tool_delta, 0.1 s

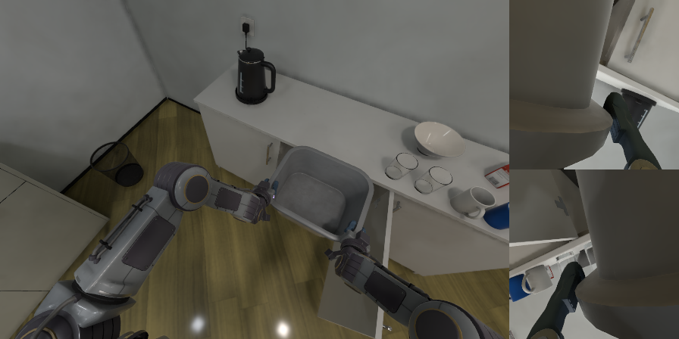R 340 668 182, 50 46 73, -76 -17 63, 19. L 61 666 349, 41 47 78, -91 18 37, 20. Base. Camera 1454, 0 85 53, 100 0 0

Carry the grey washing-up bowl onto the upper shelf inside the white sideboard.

R527494516499500500481 L527505515502499501481 B500500500
